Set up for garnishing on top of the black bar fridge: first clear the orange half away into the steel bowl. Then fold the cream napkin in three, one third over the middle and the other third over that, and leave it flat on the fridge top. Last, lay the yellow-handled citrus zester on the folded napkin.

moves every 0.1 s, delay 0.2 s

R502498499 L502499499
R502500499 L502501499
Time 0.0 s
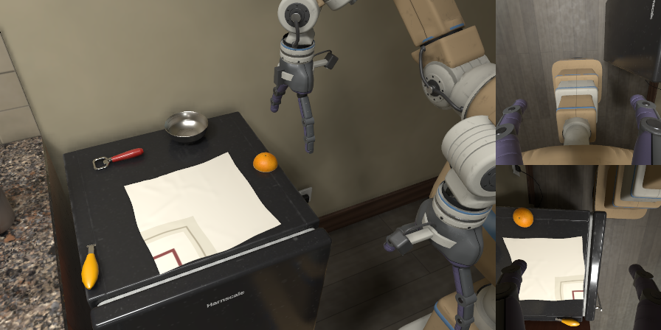C541 R520624425500600500541500409126t500426646i500574647e562543461 L562631339500600500459500591126t500575646i500426647e596550295

R501505500e499505498 L502505499e498508501
R501511500e500511498 L501511500e498515501
R502517500e500518498 L501517500e498521501
R502522499e499521499 L502522499e497524500
R502525499e497523499 L502526499e496526499
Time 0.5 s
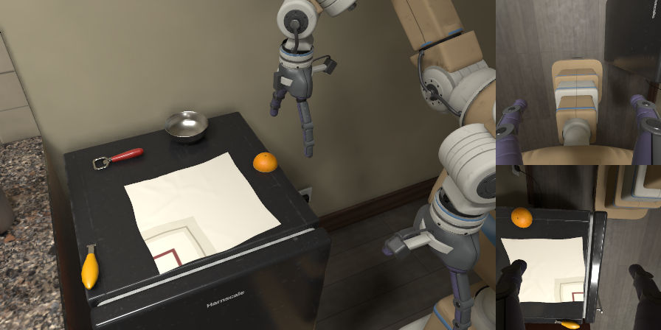C541 R520628425500600500541500409126t500426646i500574647e562545461 L561635339500600500459500591126t500575646i500426647e595553295

R501524499e497523499 L502525499e496526499
R502522499e498523499 L502523499e497525500
R502520500e499522499 L501520500e498523500
R502520500e498521499 L501520500e498523501
R501519500e498521498 L502519500e498523500
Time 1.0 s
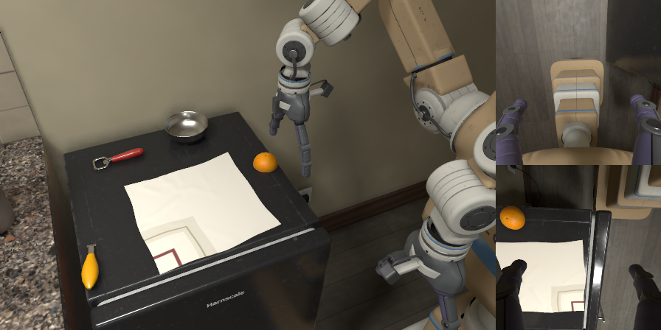C541 R520641425500600500541500409126t500426646i500574647e561557461 L562648339500600500459500591126t500575646i500426647e593566294

R501520499e498522498 L502520499e498523500
R502520499e498522498 L501521499e498524500
R502521499e498523499 L501522499e497524500
R501520499e498522499 L502520500e497523500
R501521499e498522499 L502521499e497524500
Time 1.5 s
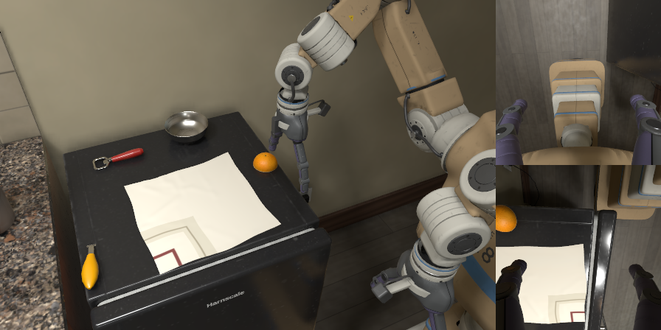C541 R520652425500600500541500409126t500426646i500574647e561568461 L561659339500600500459500591126t500575646i500426647e592578294

R502520500e498521499 L501521499e497523500
R502519500e498521499 L502520499e497523500
R502518500e498521499 L502518500e497522500
R502518499e499520498 L502518500e497522500
R502516499e500520498 L502516500e498521500
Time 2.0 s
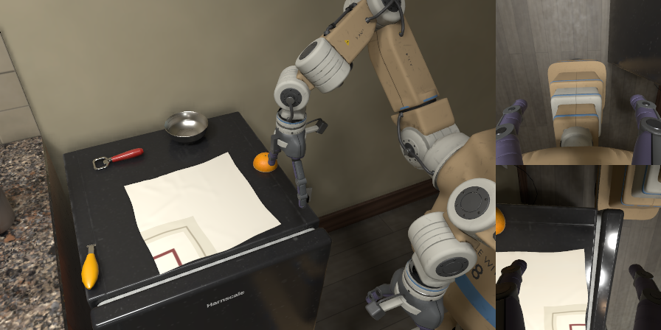C541 R520663425500600500541500409126t500426646i500574647e561579461 L562670339500600500459500591126t500575646i500426647e591589293

R501510500e501516497 L502511500e500517501
R501503500 Le500509501
hold
L501499499
hold
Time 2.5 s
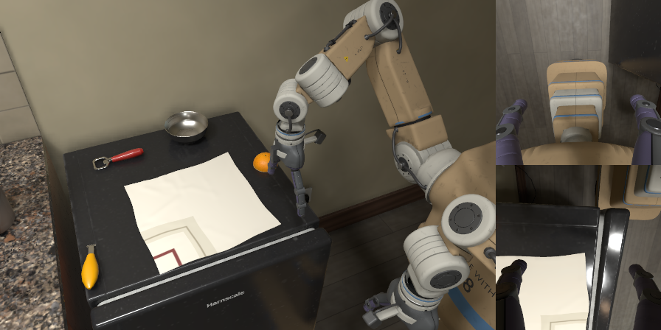C541 R520669425500600500541500409126t500426646i500574647e563587461 L562676339500600500459500591126t500575646i500426647e591598293

hold
R500500508500492500500t500504500i500496500e497505505
R498502517500482500500t500512500i500488500
R496504526500473501500t500512500
R495504532501468501500t500510499i500490499
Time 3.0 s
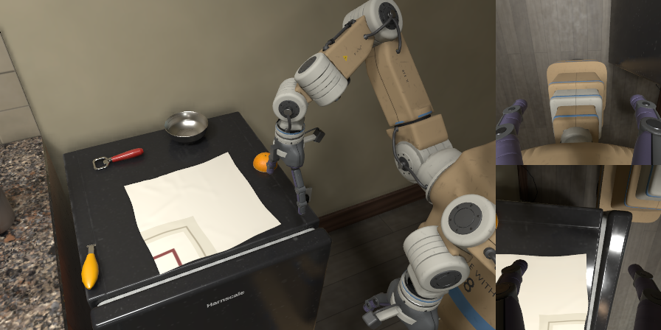C541 R520669427501600500547499412126t500428646i500571647e562588462 L562676339500600500459500591126t500575646i500426647e590598293

R495504534501465501500t500507500i500490500
R495504535501462500500t500505500i500491500
R495503533501461500500t500505500i500495500
R496502530501460500500t500502500i500499500
R496501528501460501500t500503501i500487500e502504505
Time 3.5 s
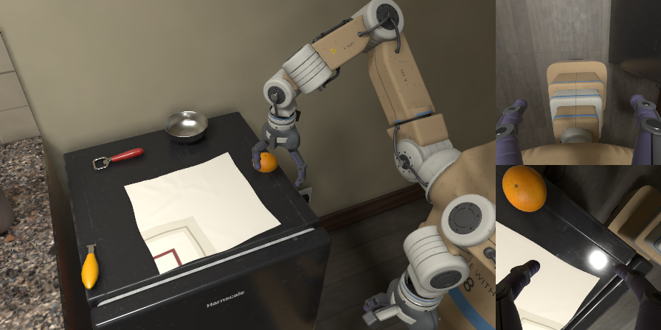C541 R516672443500600499588499453094t500443646i500554647e565591468 L562676339500600500459500591126t500575646i500426647e590598293

R496501527501461501500t500501500i500498500
R496502527503462502500t500502500i500496500
R496501526506462503500t500502499i500505499
R498501524510464506500i500503500
R498501523514465509500i500503500
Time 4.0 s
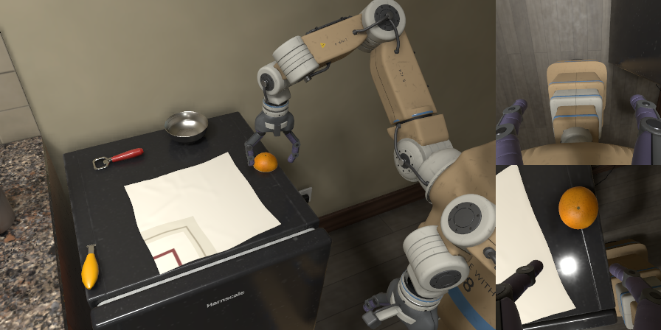C541 R513674458498600501598501520085t500447646i500548647e568592470 L562676339500600500459500591126t500575646i500426647e590598293

R499501523517466512500e518508515
R499501522517467512500e520513520
R499501520515470511500
R499501516512475509500
R500500509508485506500
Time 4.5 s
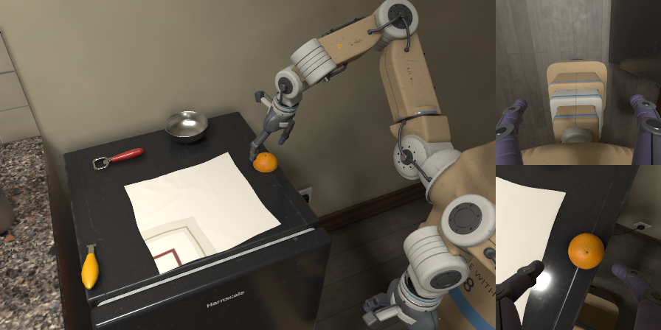C541 R511675470476595519569503572086t500448646i500551647e576594475 L562676339500600500459500591126t500575646i500426647e590598293

hold
hold
R501498499
hold
hold
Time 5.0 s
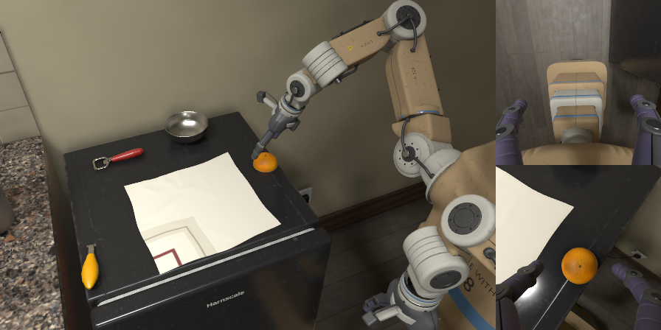C541 R510675474466591522554500584086t500448646i500551647e582596479 L562676339500600500459500591126t500575646i500426647e590598293

R502497500
R503497500
R503497499
hold
hold
hold
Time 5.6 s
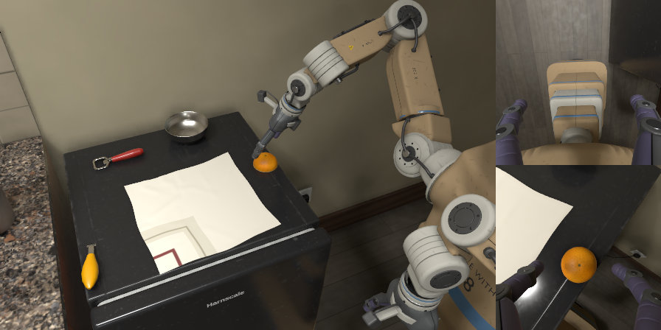C541 R511675474466591522555500584086t500448646i500551647e583596479 L562676339500600500459500591126t500575646i500426647e590598293

R501505500
R502512500
R503519500
R504523500
R503523500
R503520500500501500500
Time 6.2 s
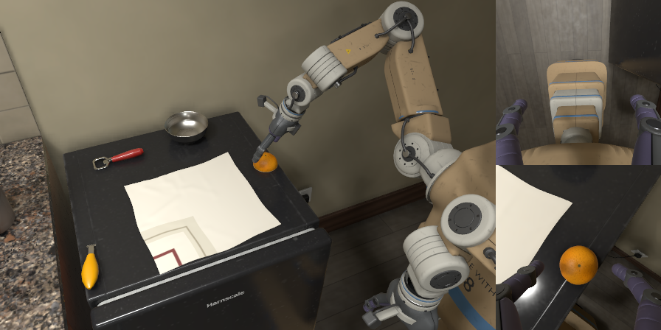C541 R511680474466591522555500584086t500448646i500551647e581598480 L562676339500600500459500591126t500575646i500426647e590598293

R502516499
R502511499
hold
R502500500
hold
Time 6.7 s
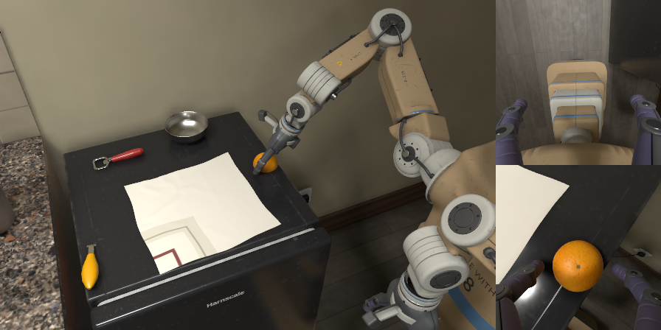C541 R512690474466592522555500583086t500448646i500551647e578603483 L562676339500600500459500591126t500575646i500426647e590598293

hold
R501498500t500500501
R501497500t500506501i500495500
R501496500t500506500
hold
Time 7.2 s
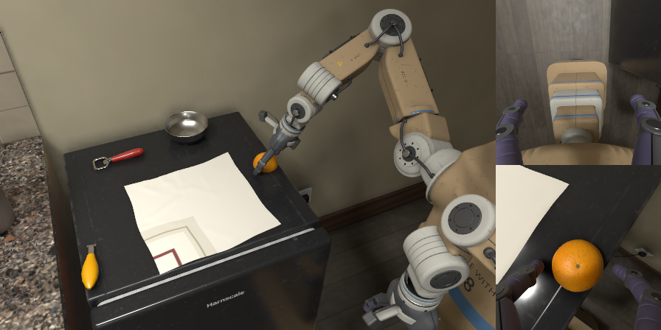C541 R512690474466591522555501583087t500448646i500551647e578603483 L562676339500600500459500591126t500575646i500426647e590598293

Ri500495500
Ri500495500
Rt500501500i500495500
Rt500502500i500495500
Rt500504500i500495500
Rt500505500i500495500
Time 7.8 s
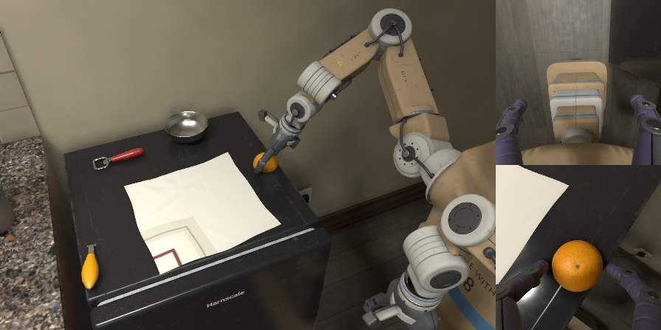C541 R512690474466591522555500583072t500454646i500543647e578603483 L562676339500600500459500591126t500575646i500426647e590598293

Rt500505500i500495500
Rt500505500i500495500
Rt500501500i500499500
Rt500504500i500493499
Rt500509499i500486497
Rt500513498i500481496
hold
R501497499t500514498i500481496
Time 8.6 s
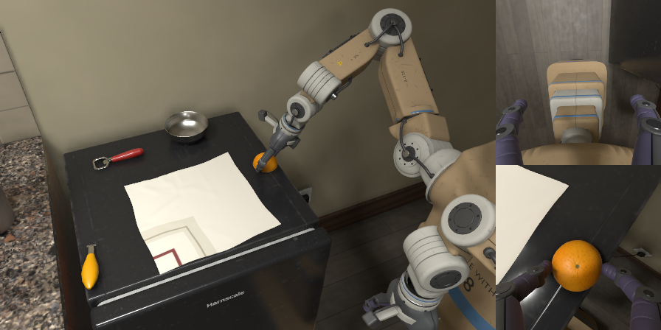C541 R512690474466591522555500583058t500461646i500535646e578603483 L562676339500600500459500591126t500575646i500426647e590598293

R501492499i500481496
R501486500t500514498
R501478499
R502472499
R502468499
R501469500
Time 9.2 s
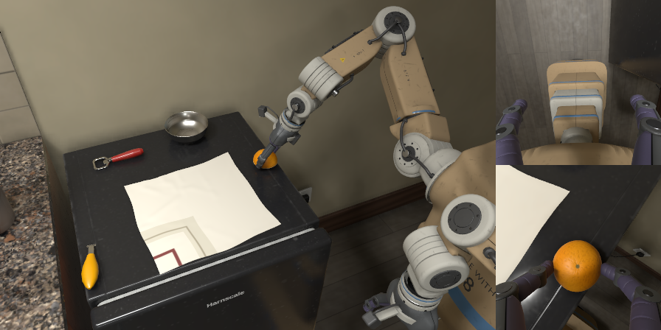C541 R512685474466591522555500583056t500462646i500535646e580601482 L562676339500600500459500591126t500575646i500426647e590598293

R501474500
R501480500
R501488500
hold
hold
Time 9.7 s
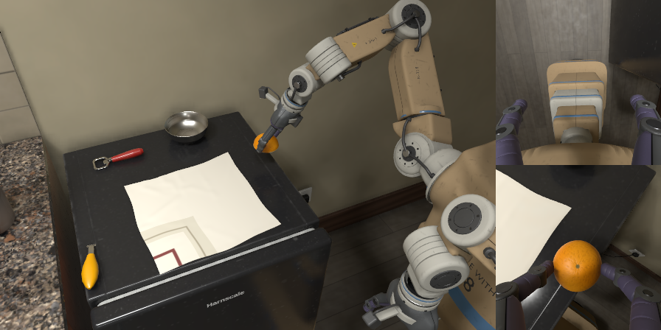C541 R512672474466591522555500583056t500463646i500535646e584595478 L562676339500600500459500591126t500575646i500426647e590598293

hold
R494498503
R485498507501499501500
R476498512501499502500
R471498515502499503500
R465498519502500504500
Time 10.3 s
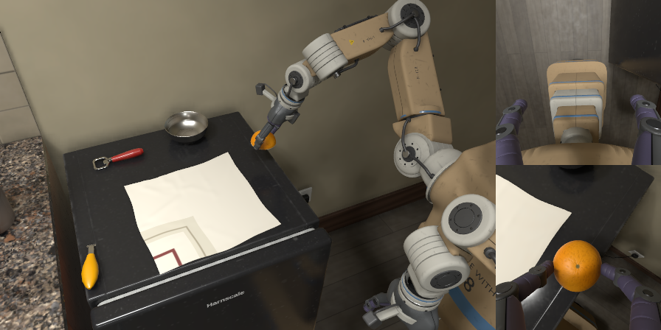C541 R509671476466591522555500583056t500463646i500535646e582595478 L562676339500600500459500591126t500575646i500426647e590598293

R460498522502499504500
R456498524503499504500
R456497524503499504500
R456497524503499505500
R454497524503499505500
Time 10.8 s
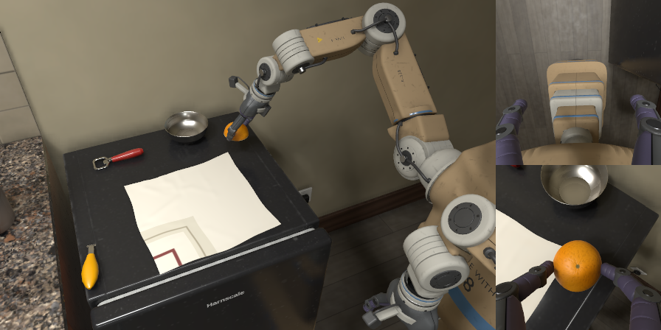C541 R489671486461589524554500584055t500463646i500535646e569597476 L562676339500600500459500591126t500575646i500426647e590598293

R454497524503499505500
R455498524503499504500
R458500522502499505500
R462504519502499505500
R476511513
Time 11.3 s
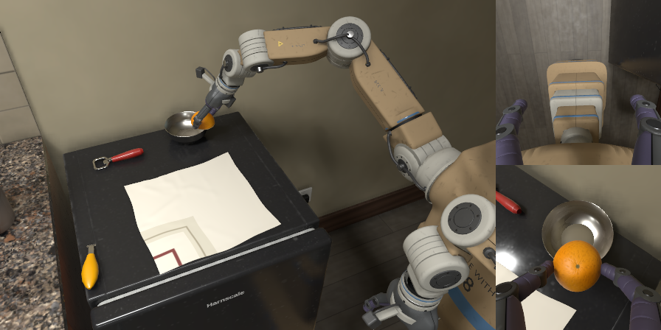C541 R466671499456586527553500585055t500463646i500535646e551603470 L562676339500600500459500591126t500575646i500426647e590598293

R490518506
R499521501
R501522499
R501519498
R502515498t500510499i500485498
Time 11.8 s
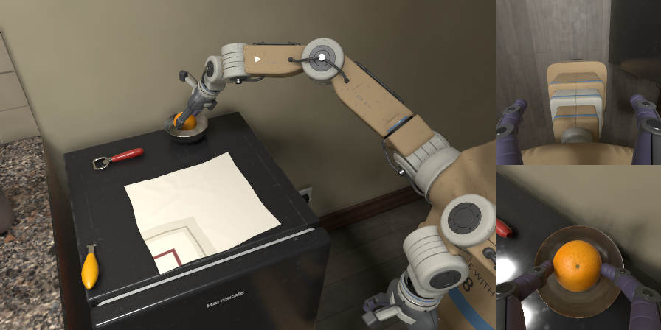C541 R454678505453583529552500585055t500463646i500535646e541611466 L562676339500600500459500591126t500575646i500426647e590598292

R502509499t500503500i500495500
Rt500499500i500501500
Rt500497500i500503500
Rt500496499i500503499
Rt500496500
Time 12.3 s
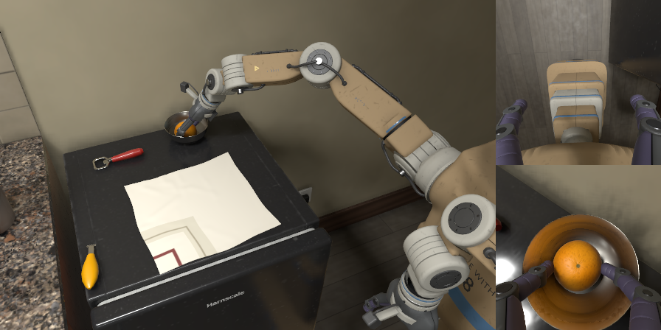C541 R454685505452583528552501585057t500462646i500536647e541614468 L562676339500600500459500591126t500575646i500426647e590598292

Ri500504500
Rt500495500i500506500
Ri500507500
Rt500495500i500507500
Rt500494500i500508500
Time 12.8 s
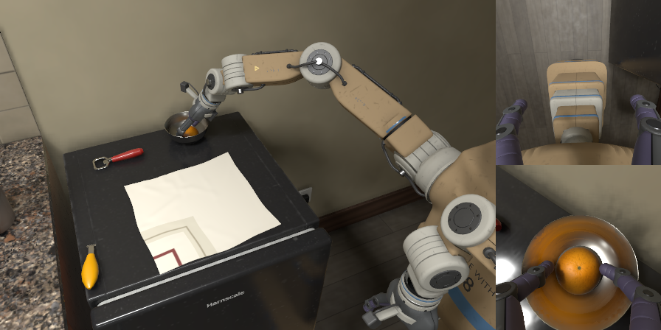C541 R454685505452583528552501585057t500461646i500535646e541614468 L562676339500600500459500591126t500575646i500426647e590598293

R503499499i500508500
Rt500494500i500509500
Rt500494500i500509500
Ri500509499
Rt500494500i500510499
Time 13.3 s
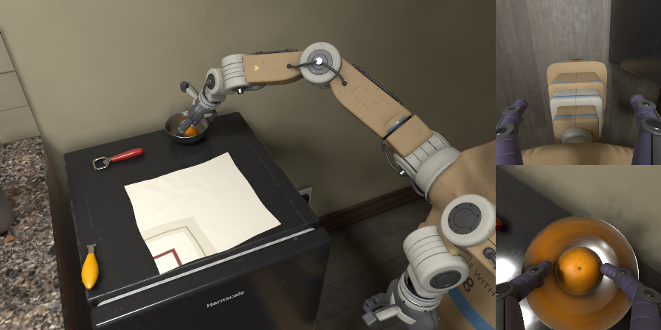C541 R454685505452583528552501585060t500459646i500536646e541614468 L562676339500600500459500591126t500575646i500426647e590598293

hold
Rt500494500i500510500
hold
Rt500494500
hold
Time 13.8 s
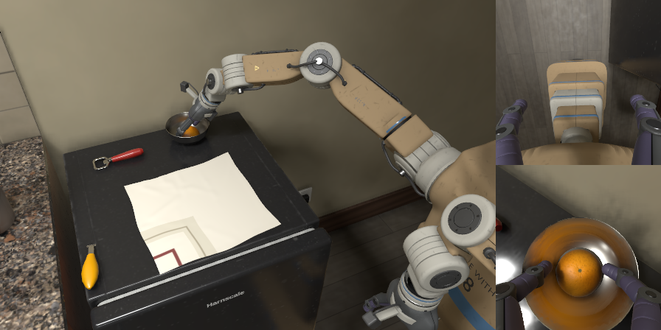C541 R454685505452583528552501585063t500459646i500538646e541614468 L562676339500600500459500591126t500575646i500426647e590598293

Rt500494500
hold
R503499499
R503494499
R503488499
R502484499501500500500
R502481499t500501500i500498500
R502476498t500509499i500486499
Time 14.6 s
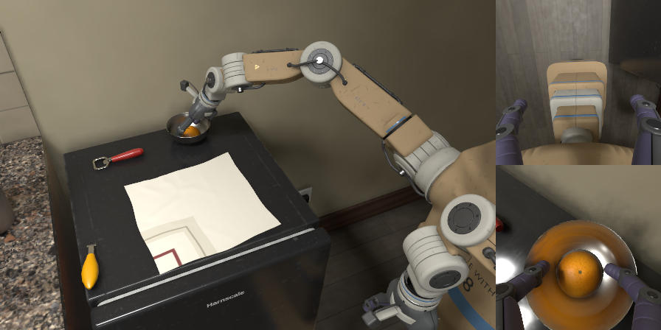C541 R454683505452583528552501585071t500455646i500543646e541613467 L561676339500600500459500591126t500575646i500426647e590598293

R502470494500499500500t500511499i500483499
R503476478500493501500t500508500i500493500
R503485460501485503500t500511501i500489501
R505495449501481503500t500511501i500489501
R505498445500481503500t500511500i500489500e515494510
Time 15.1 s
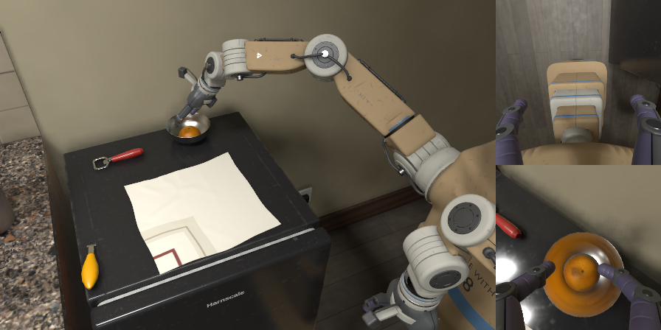C541 R454672501451583527549500587052t500464645i500532646e543607465 L561676339500600500459500591126t500575646i500426647e590598293

R504500442500480503500t500512500i500489500e511498509
R503500444500480503500t500505500i500495500
R504500444500480503500t500505500i500495500
R504499444500480503500t500503499i500496499
R503500444500480503500t500507498i500490497
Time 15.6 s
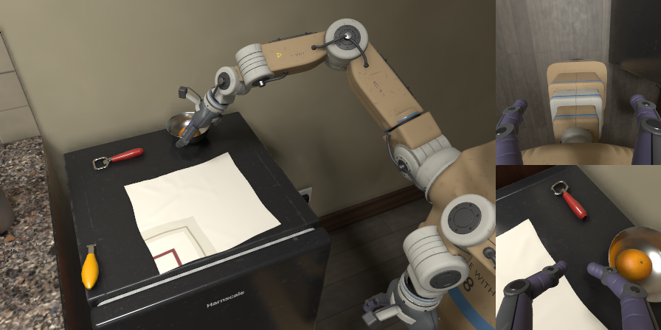C541 R455672473440579510517501599022t500480646i500518647e552603470 L562676339500600500459500591126t500575646i500426647e590598293

R503502444499481504500t500502499i500497499
R504504445498485508500t500505499i500493498
R505506445497488511500t500499502i500504502
R505508445496489512500
R505509445495489512500t500498501
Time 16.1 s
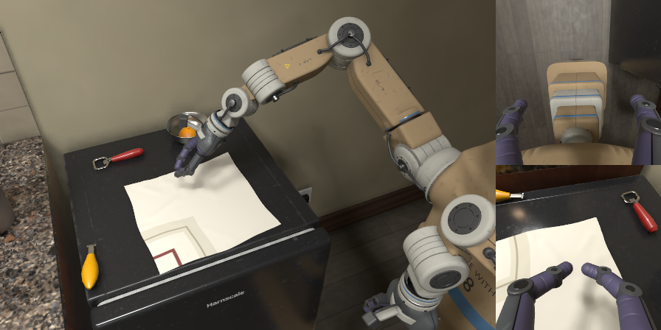C541 R456673444434574489484500599009t500485645i500511645e553602470 L562676339500600500459500591126t500575646i500426647e590598293

R504509445495489513500t500499500
R504508445495490513500
R504508449496490512500
R504507454496491511500
R503506459496492510500
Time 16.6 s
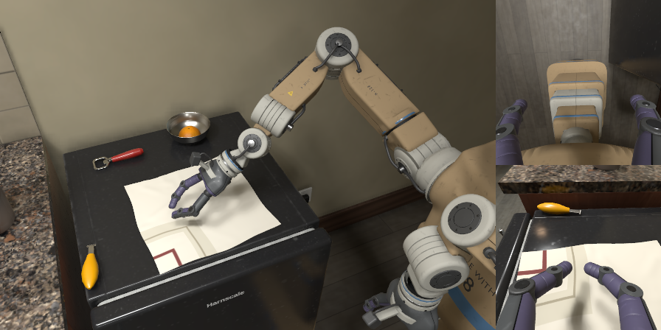C541 R458678415423557471466502594014t500484646i500515647e546608470 L562676339500600500459500591126t500575646i500426647e590598293

R503505466497493508500
R502504473498494506500
R502503480498495505500
R502500489
R502499496
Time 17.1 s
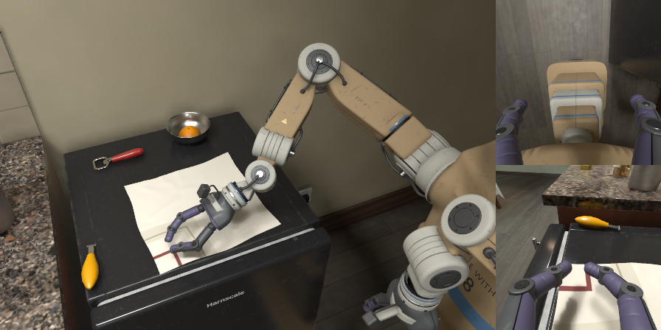C541 R459681395420544459454501589015t500484646i500515647e537614464 L562676339500600500459500591126t500575646i500426647e590598293

hold
hold
R496504497
R492510495
R491515494
